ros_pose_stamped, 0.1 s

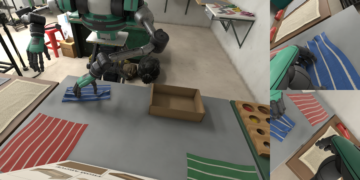R 458 -195 922, 0 -1 -100, 97 26 0, 96, tips 15 -13 123, 21 106 124, 4 106 125, -13 107 122, -27 102 104. L 516 51 815, 1 0 -100, -32 95 0, 66, tips 15 -6 124, 21 -87 126, 4 -87 125, -12 -88 122, -27 -88 110. Base. Camera 1071 385 1357, -76 -10 -65, -17 98 5
right_pose: {position: {x: 0.4578, y: -0.1949, z: 0.9220}, orientation: {x: 0.608, y: 0.794, z: -0.003, w: 0.002}}
right_gripper: {position: 0.0960}
right_thumb: {thumb_x: 0.0149, thumb_y: -0.0127, thumb_z: 0.1228}
right_index: {index_x: 0.0207, index_y: 0.1057, index_z: 0.1242}
right_middle: {middle_x: 0.0041, middle_y: 0.1059, middle_z: 0.1253}
right_ring: {ring_x: -0.0126, ring_y: 0.1070, ring_z: 0.1219}
right_little: {little_x: -0.0274, little_y: 0.1016, little_z: 0.1037}
left_pose: {position: {x: 0.5163, y: 0.0510, z: 0.8154}, orientation: {x: -0.163, y: 0.987, z: -0.001, w: 0.004}}
left_gripper: {position: 0.0658}
left_thumb: {thumb_x: 0.0151, thumb_y: -0.0064, thumb_z: 0.1243}
left_index: {index_x: 0.0212, index_y: -0.0874, index_z: 0.1257}
left_middle: {middle_x: 0.0043, middle_y: -0.0869, middle_z: 0.1251}
left_ring: {ring_x: -0.0123, ring_y: -0.0882, ring_z: 0.1218}
left_little: {little_x: -0.0271, little_y: -0.0879, little_z: 0.1096}
base: {forward: 0.0000, left: 0.0000, turn_left: 0.000}

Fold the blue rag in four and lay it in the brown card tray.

right_pose: {position: {x: 0.4584, y: -0.1949, z: 0.9216}, orientation: {x: 0.607, y: 0.795, z: -0.005, w: 0.001}}
right_thumb: {thumb_x: 0.0149, thumb_y: -0.0128, thumb_z: 0.1231}
right_index: {index_x: 0.0207, index_y: 0.1065, index_z: 0.1242}
right_middle: {middle_x: 0.0041, middle_y: 0.1053, middle_z: 0.1253}
right_ring: {ring_x: -0.0126, ring_y: 0.1071, ring_z: 0.1219}
right_little: {little_x: -0.0284, little_y: 0.1044, little_z: 0.1023}
left_pose: {position: {x: 0.5155, y: 0.0518, z: 0.8122}, orientation: {x: -0.163, y: 0.987, z: 0.002, w: 0.001}}
left_gripper: {position: 0.0647}
left_thumb: {thumb_x: 0.0152, thumb_y: -0.0089, thumb_z: 0.1243}
left_index: {index_x: 0.0212, index_y: -0.0855, index_z: 0.1252}
left_middle: {middle_x: 0.0042, middle_y: -0.0848, middle_z: 0.1253}
left_ring: {ring_x: -0.0123, ring_y: -0.0856, ring_z: 0.1218}
left_little: {little_x: -0.0274, little_y: -0.0877, little_z: 0.1093}
base: {forward: 0.0000, left: -0.0001, turn_left: 0.000}
